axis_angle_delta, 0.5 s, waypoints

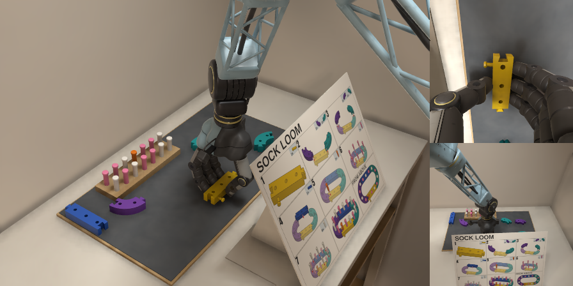R 698 -242 45, 5 0 -100, 100 0 5, 25, tips 0 -25 175, 30 24 178, 0 24 178, -30 24 178. Base. Camera 205 522 823, 45 -67 -59, -82 -57 2

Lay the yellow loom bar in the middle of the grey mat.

position: -0.1 0.0 -1.1; rotation: -0.07 -1.00 0.01 1.4; gripper: 2.7; thumb: 0.0 -0.1 0.0; index: 0.0 0.1 0.0; middle: 0.0 0.1 0.0; ring: 0.0 0.1 0.0
